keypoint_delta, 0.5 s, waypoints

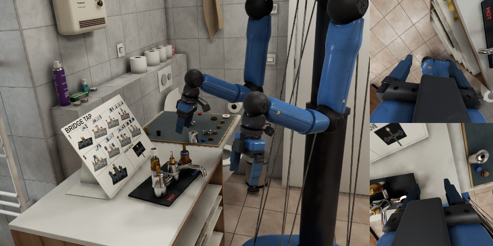R -43 527 1338, -26 96 12, 46 1 89, 63. L 147 531 924, -18 98 -9, -44 0 90, 94. Base. Camera 1564, -2 36 93, 100 7 0

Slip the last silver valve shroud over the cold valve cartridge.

R534541632487496575557495507 L500500500 B500500500
